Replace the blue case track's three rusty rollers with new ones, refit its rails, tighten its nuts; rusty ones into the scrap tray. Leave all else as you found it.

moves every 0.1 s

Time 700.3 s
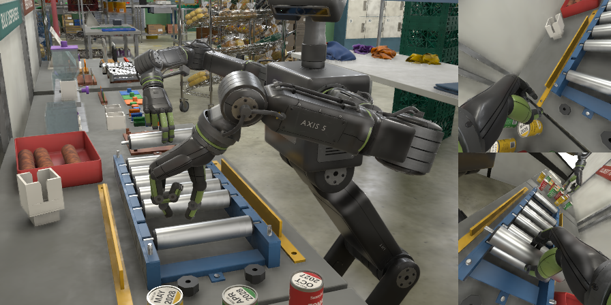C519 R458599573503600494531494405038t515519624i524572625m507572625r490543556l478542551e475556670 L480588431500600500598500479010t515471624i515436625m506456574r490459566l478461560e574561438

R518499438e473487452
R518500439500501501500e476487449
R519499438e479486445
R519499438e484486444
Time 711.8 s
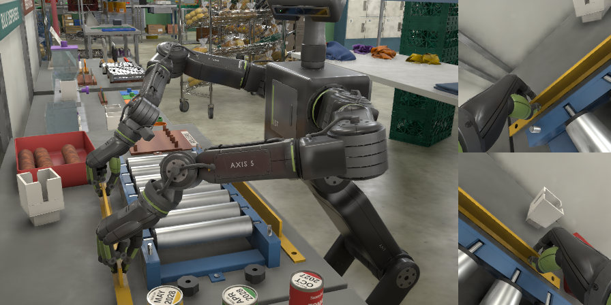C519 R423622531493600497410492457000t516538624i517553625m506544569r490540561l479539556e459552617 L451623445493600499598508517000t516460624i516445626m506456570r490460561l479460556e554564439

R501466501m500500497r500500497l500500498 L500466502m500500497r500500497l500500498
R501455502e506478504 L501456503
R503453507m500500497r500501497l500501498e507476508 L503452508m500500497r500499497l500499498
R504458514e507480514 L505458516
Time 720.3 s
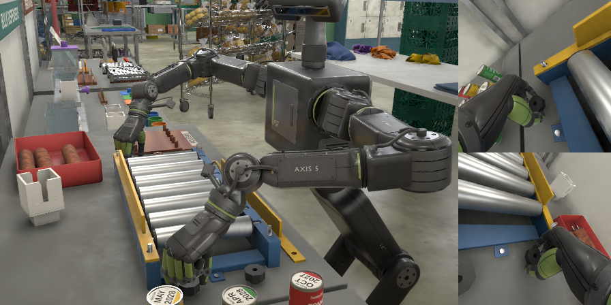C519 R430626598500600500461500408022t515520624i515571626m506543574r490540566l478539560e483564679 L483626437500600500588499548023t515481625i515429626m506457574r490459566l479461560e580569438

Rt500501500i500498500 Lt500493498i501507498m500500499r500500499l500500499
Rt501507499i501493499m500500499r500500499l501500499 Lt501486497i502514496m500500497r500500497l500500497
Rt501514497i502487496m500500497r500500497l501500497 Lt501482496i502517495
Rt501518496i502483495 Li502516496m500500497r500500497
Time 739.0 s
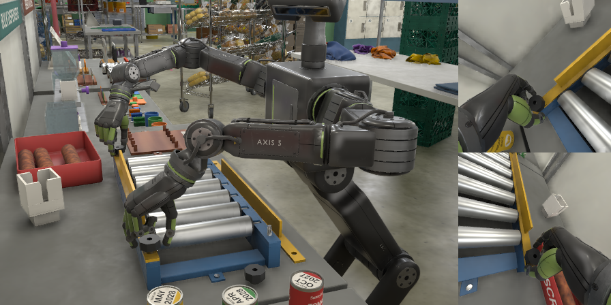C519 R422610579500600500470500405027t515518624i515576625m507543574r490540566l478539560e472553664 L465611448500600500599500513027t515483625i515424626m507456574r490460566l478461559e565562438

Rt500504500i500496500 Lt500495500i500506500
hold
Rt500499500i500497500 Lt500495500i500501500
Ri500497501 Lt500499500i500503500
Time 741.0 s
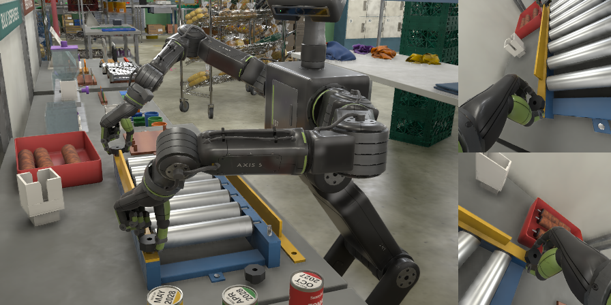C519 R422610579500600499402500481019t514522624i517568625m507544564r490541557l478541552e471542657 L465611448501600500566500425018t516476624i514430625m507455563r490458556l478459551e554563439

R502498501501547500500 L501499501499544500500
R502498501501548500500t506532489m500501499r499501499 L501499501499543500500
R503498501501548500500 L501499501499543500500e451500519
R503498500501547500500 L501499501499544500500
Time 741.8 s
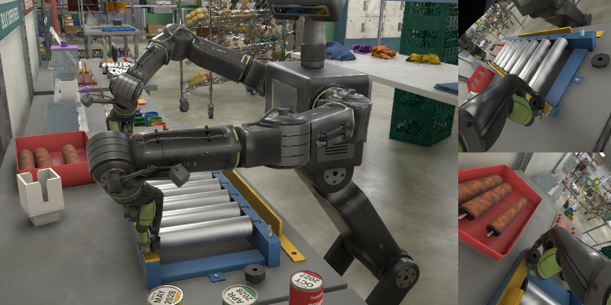C519 R422610580499600500464499593019t515522624i517568625m507545563r490542557l478542551e463540624 L465611448499600501479501402018t517476624i514430625m507455563r490457556l478458550e525564451

R503497499500547499500
R502497499500547499500
R502497498500545500500 Lt499467488
R502497498499536500500
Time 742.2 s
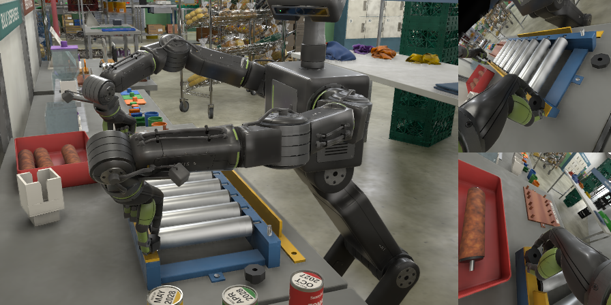C519 R422610580499600501529499596019t515523624i517568626m507545563r490542557l478542551e461547613 L465611448500600500479500402018t517476624i514430625m507455563r490457556l478458550e525564451

R502497498499528500500e499510485
R502497498499524499500e502503484
R502497498499521499500t506531490r500501499l500500499e506494480
R502497498499513500500
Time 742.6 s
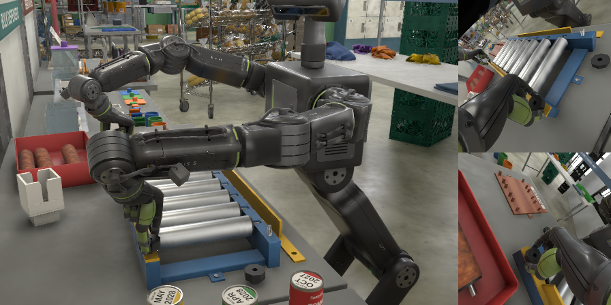C519 R422610580500600501559499581019t516523624i517569626m507545563r490542556l478542551e462547608 L465611448500600500479500402018t516476624i514430625m507455563r490457556l478458550e525564451

R501496498499505500500
hold
R501497499
Rt503523493i503473491 Lt499475492i505526491
R501496499t501508498i500491498 Lt499491498i501509498
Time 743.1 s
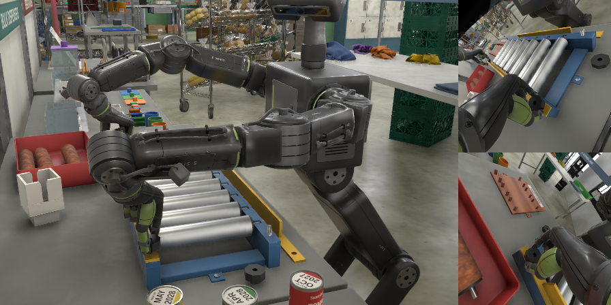C519 R422610580500600501560499580018t517524624i517569626m507545563r490543556l478542551e462547606 L465611448500600500479500402018t516476624i514430625m507455563r490457556l478458550e525564451

Rt500499500i500501500 Lt500501500i500499500
Rt500497500i500503500 L501498501t500503500i499497500
R502497500499497499500t500495500i500504500 L501498501499497500500t500505500i500495500
R502499500499479499500t499491500i499507499m500499505r500498504l500499504e505489501 L501499501499480500500t499510500i500491500m500501505r500502504l501502503
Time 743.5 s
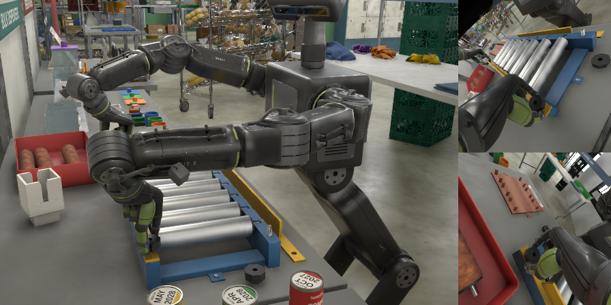C519 R422610579500600501560499580022t517522624i517573626m507545563r490543556l478542551e462547606 L465611448500600500480500402022t516479624i514427625m507455563r490457556l478458550e525563451

R502500501499460499500t498493500i498507499m500499506r500499504l500499503 L502499501500460500500t499507500i500493500m500501506l500501503e541498478
R503499501499451499500t498496500i498504499m500500506r500498507l501498506 L503499501501450500500t499503500i500497500m500500507r500502507l501502506
R503499502499450500500i499500500m500500506l501499503e502485524 L503498502501449501500m500500506r500500504l500501503
R501499502499449500500m499500505r500500504 L501498502500448501500t500499500m500500505r500500502l501502503
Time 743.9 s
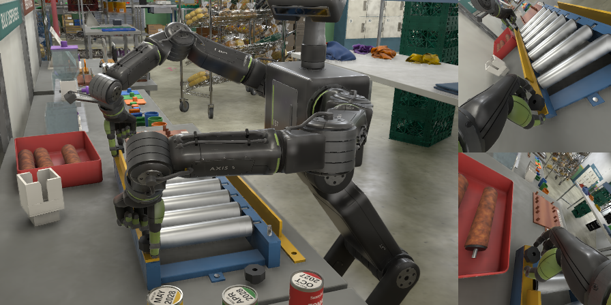C519 R422610579500600500506500600032t516515624i515580625m507544569r490541561l478540555e465538613 L465611447501600499536499407032t515486625i514420625m507456569r490459561l478460555e545563442

R499500502499450500500m499500504r500500502l500500502 L500498503500449501500r500500502l501501503
R500500502500453499500r500500502e501496533 L500499503501452501500m500500502
R501500501500457499500m500500501r500500502 L501499502501456501500
R501500501499459500500r500500502l501500502 L501499501501458501500r500500502l500500501
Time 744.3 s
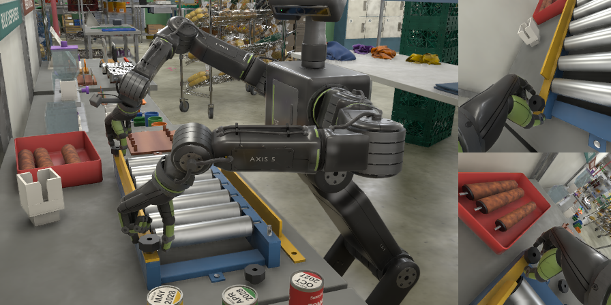C519 R422610579501600500433500574032t515515624i515579626m506544574r490541565l478539558e466535628 L465611448501600500592499461031t515485625i514421625m507456574r490459564l479461559e562562438

R501499501499459500500e504504538 L501498501500459501500e512493500
R501499501500459500500e503512541 L500498502500459500500r500501501
R500499501499459500500 L500498502501458500500r500501501
R500500502499459500500 L500499501500458500500e488498501
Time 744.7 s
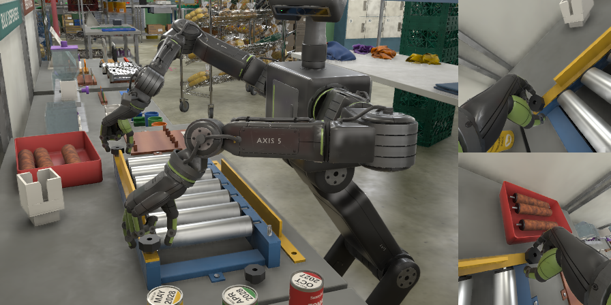C519 R422609579500600500402500521032t515515624i515579626m506543574r490541566l479539559e468538645 L465611448501600500598499521031t515485625i514421625m507456574r490460566l479461559e564560438

R501500502499471500500 L500498500500470501500
R501499501500488500500 L500498500500486501500
hold
hold
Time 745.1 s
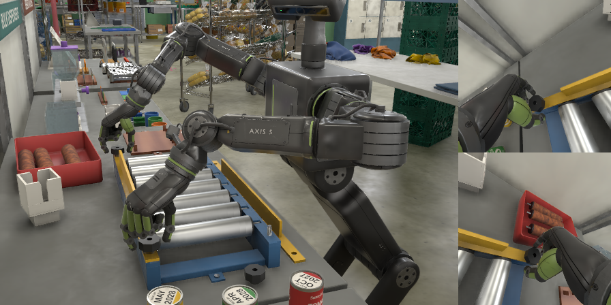C519 R422610579500600500400500495032t515515624i515579626m506543574r490541566l479539559e470540652 L465611448500600500588500547031t515485625i514421625m507456574r490460566l479461559e562560439

hold
hold
R501500502
R501500503
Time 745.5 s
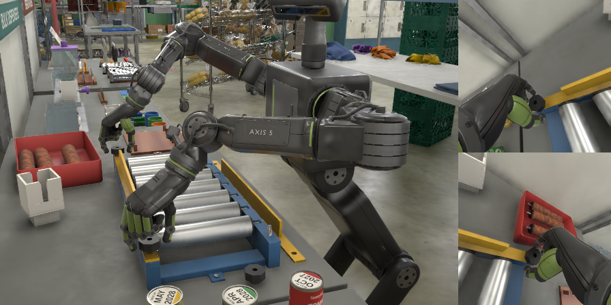C519 R422610579500600500400500495032t515515624i515579626m506543574r490541566l479539559e470540652 L465611448500600500588500547031t515485625i514421625m507456574r490460566l479461559e562560439

hold
hold
hold
Rt500505501i500495500 Lt500495500i500505500
hold
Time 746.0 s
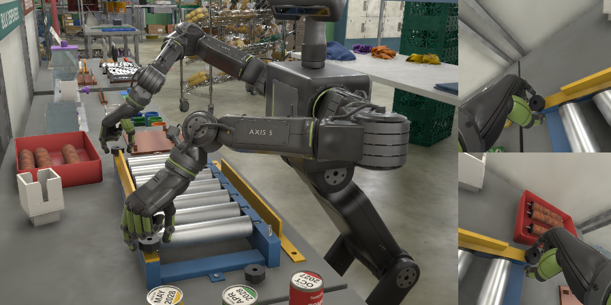C519 R422610580500600500400500496029t515517624i515576626m506543574r490541566l479539559e470540652 L465611448500600500588500547028t515483625i514423625m507456574r490460566l479461559e562560439

Rt500505500i500495500 Lt500495500i501505500
Rt500505500i500494500 Lt500496500i501506500
Rt500505500i500494500 Lt500496500
Ri500494500 Lt500496500i500502500
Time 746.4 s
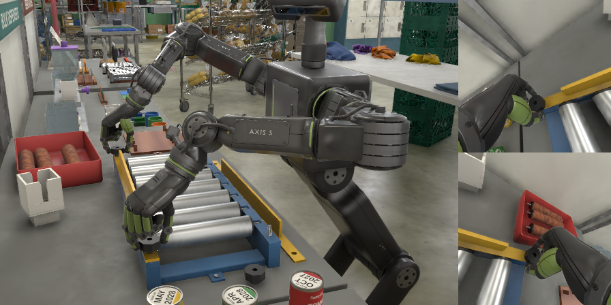C519 R422610580500600500400500496021t515522625i515572626m506543574r490541566l479539559e470540652 L465611447500600500588500547022t515479625i515428626m507456574r490460566l479461559e562560439

Rt500502499i500496499 Lt500498499i500503499
Rt501515496i502484496m500500498r500500498l500500499 L501499502t501485496i502516496m500500498r500500498l500499499
Rt502527492i504472491m500500497r500500497l500500497 Lt502473492i504528491m500500497r500500497l500500498
Rt503533488i505466487m500500497 Lt503467489i505534488l501500497
R501499501500505500500i505467487m500500497r500500497 L501498502500506500500m500500497r500500497l501499497
R501499501500523500500t504533488i505466486m500500497r500500497l501501498 L501499502500522500500m500500497r500500497l501499497
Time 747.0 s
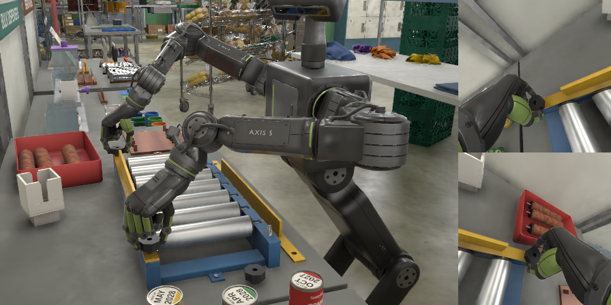C519 R422610580500600500400500498018t515524624i517570626m506543571r490540563l479539557e469540652 L465611448500600500590500544018t516476624i514429625m507456571r491460563l479461556e562560438

R501499501500539500500m500500497l501501498e491491462 L501499502500536500500i506533487m500500497
R500499501500545500500m500500497r500500497l501501498 L501499502500542500500t498469488m500500497r499500497l500500498
R501499501500487500500m500500497l500500498 L501499501500488500500
Lt492470489i506534487m500500497r500499497l500500498
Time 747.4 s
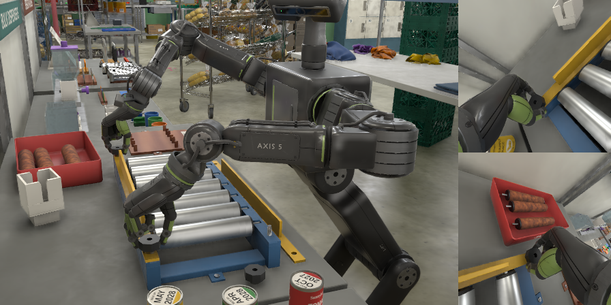C519 R422610579500600500409500541018t514524624i514570625m506544567r490541560l479540554e467539644 L465611447501600501600499504017t524475624i514430625m507456567r490460560l479460554e564562438

Rm500500497r500501497l500500498
Lm500500497r500499498l500499498
hold
R501499500500506500500t500533488m500501499r500501498l500501499 L502499498500507500500
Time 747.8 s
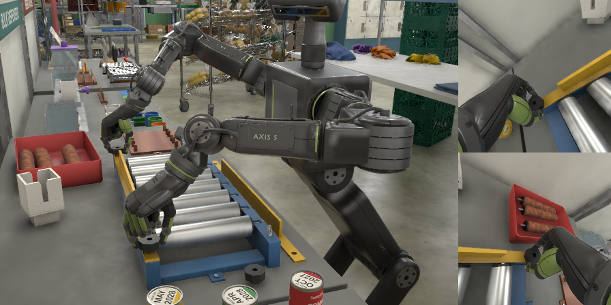C519 R422610580500600500401500515018t517524624i514570625m506544564r490541557l479540552e468539647 L465611448500600501595500531018t516476624i517430625m507456564r490459557l479459552e564561438

R501499500500523500500 L502499498499522500500t500469489i504533487m500499499r500499499l500499499
R501499500500537501500 L502499498499534500500
R501498500501542501500e492497462 L502499498500540500500
R501498501501538500500 L501499499500538500500t492470489r499498499
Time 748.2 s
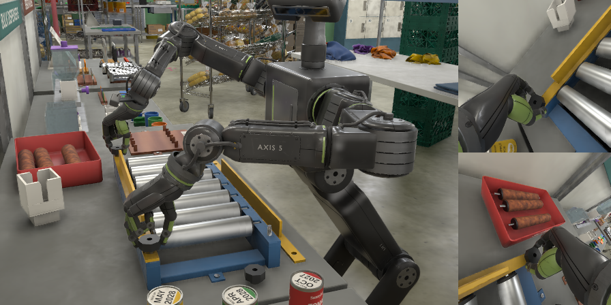C519 R422610579500600500418500557018t515524624i514570625m506544563r490542556l478541551e465539636 L465611447501600500600499490017t524474624i514430625m507455563r490458556l478458551e565563438

R501499501500496500500 L501499501500496500500
Lt488470489i506534487
hold
hold
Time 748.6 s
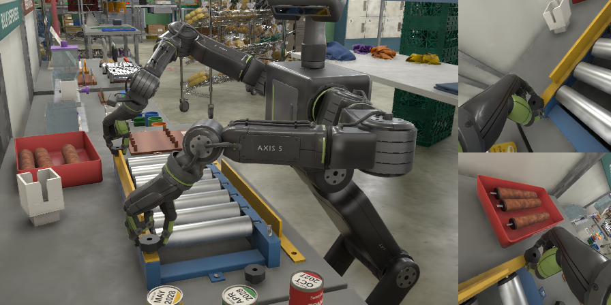C519 R422610580500600499416500554018t516524624i514569625m506544563r490542556l478541551e465539637 L465611448501600500600499494018t517475624i516429625m507455563r490457556l478458551e565563438

hold
L501499500500500500500
hold
hold
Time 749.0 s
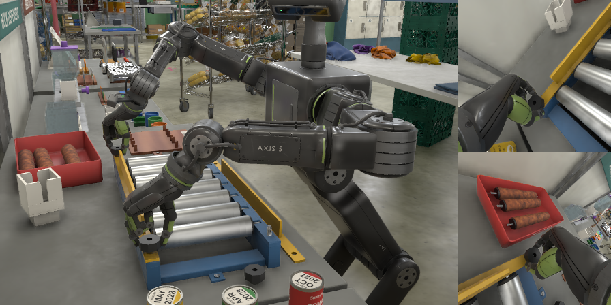C519 R422610580500600500416500554018t516524624i514570625m506544563r490542556l478541551e465539637 L465611448501600501600499495018t517476624i517430625m507455563r490457556l478458551e565563438

hold
L501499501500500500500
hold
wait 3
Rt500533488r499501500 L501499501500500500500
